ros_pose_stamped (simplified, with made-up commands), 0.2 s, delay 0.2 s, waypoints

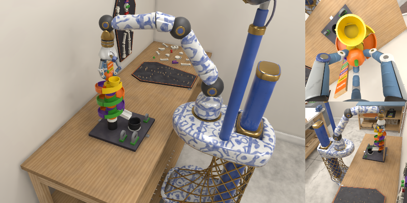R 555 170 364, -1 10 -99, 94 33 2, 40, tips 0 -28 146, 24 13 146, -24 14 146. Base. Camera -28 1091 999, 28 -75 -59, -93 -38 5
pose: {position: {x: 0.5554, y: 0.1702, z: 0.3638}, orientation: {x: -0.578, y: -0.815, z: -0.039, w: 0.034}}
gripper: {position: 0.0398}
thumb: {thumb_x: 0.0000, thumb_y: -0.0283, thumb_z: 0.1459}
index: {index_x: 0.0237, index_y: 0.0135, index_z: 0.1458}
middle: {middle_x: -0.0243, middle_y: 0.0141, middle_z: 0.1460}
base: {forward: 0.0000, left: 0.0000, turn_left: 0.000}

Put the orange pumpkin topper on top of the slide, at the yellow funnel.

pose: {position: {x: 0.5485, y: 0.1757, z: 0.3603}, orientation: {x: -0.578, y: -0.814, z: -0.040, w: 0.034}}
gripper: {position: 0.0255}
thumb: {thumb_x: 0.0000, thumb_y: -0.0128, thumb_z: 0.1401}
index: {index_x: 0.0049, index_y: 0.0025, index_z: 0.1368}
middle: {middle_x: -0.0051, middle_y: 0.0014, middle_z: 0.1370}
